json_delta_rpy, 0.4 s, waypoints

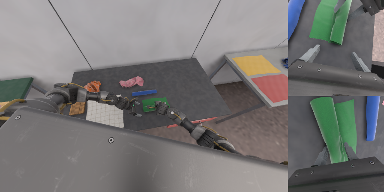R 472 -24 828, 41 15 -90, 84 32 44, 51. L 415 121 844, 22 -53 -82, -93 -38 0, 100. Base. Head 12 60. Camera 115 14 1623, 49 10 -87, 21 -98 0

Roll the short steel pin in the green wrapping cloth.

{"right": {"position": {"x": -6.7, "y": -3.0, "z": -2.1}, "rotation": {"roll": 0.2, "pitch": 0.0, "yaw": 0.0}, "grip": 0.38}, "left": {"position": {"x": -0.1, "y": 0.0, "z": 0.0}}}
